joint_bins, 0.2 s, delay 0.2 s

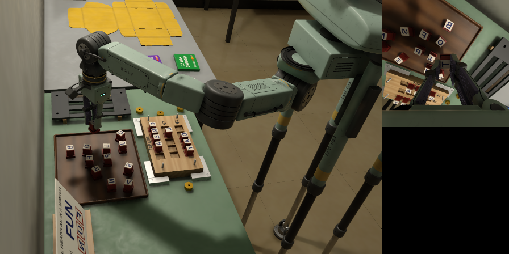R joints -33 104 90 82 77 91 -76, 802 -87 114, 1 0 -100, 45 -89 1, 20. Torso joints 618. Base. Camera 881 838 879, -30 -71 -63, -95 28 14

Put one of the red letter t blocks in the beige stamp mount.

112 124 119 152 131 132 179 26 127 128 128 128
